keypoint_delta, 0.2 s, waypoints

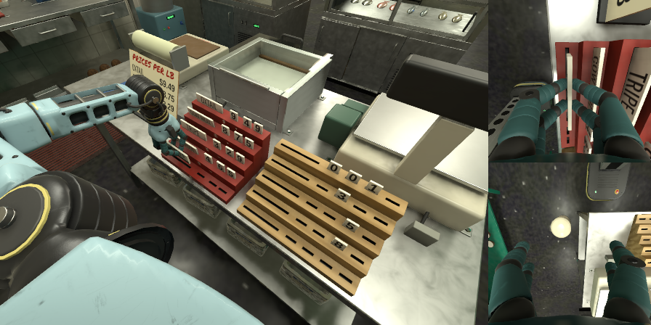R 534 259 -93, 0 100 0, -78 0 63, 112, tips 19 -66 131, 19 66 131, -19 66 131, -19 -66 131. L -225 514 490, 5 99 12, 62 -13 77, 0, tips 19 8 130, 19 -9 131, -19 -9 131, -19 8 131. Base. Head 39 50. Camera 599, 0 77 64, 100 0 0

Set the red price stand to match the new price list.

R500500500 L495516508493500497499499504t500488495i500519490m500519491r500482491 B500500500
